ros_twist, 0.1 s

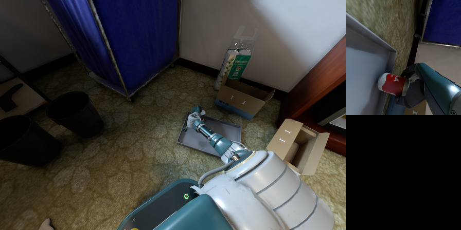R 498 -538 90, -11 -81 -57, 99 -13 0, 48, tips 15 14 124, 24 76 125, 6 76 125, -9 41 57, -21 40 52. Base. Head -32 52. Camera 115 -43 831, 52 -32 -79, -53 -85 0

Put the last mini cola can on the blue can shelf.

twist: {linear: {x: -0.003, y: 0.002, z: 0.015}, angular: {x: 0.00, y: 0.00, z: 0.00}}
gripper: {position: 0.033}
thumb: {thumb_x: 0.000, thumb_y: 0.014, thumb_z: 0.000}
index: {index_x: 0.000, index_y: 0.000, index_z: 0.000}
middle: {middle_x: 0.000, middle_y: 0.000, middle_z: 0.000}
ring: {ring_x: -0.005, ring_y: 0.009, ring_z: 0.001}
little: {little_x: 0.000, little_y: 0.000, little_z: 0.000}
cmd_vel: {linear: {x: 0.000, y: 0.000}, angular: {z: 0.00}}
head: {pan: 0.00, tilt: 0.00}
